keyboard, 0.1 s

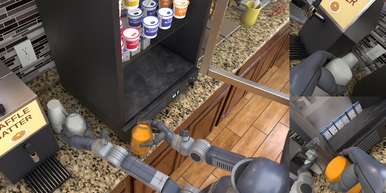R 9 935 575, -95 29 -9, -10 0 100, 77, tips 12 3 124, 21 95 126, 4 96 125, -12 95 122, -27 91 108. L -259 939 625, -34 15 93, 94 -1 35, 77, tips 13 -4 125, 20 -96 126, 3 -96 125, -13 -96 122, -28 -94 107. Camera 1051, 2 77 64, 100 -2 0

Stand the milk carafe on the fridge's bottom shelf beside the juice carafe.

R> r12 q2 x15 L> r11 x15
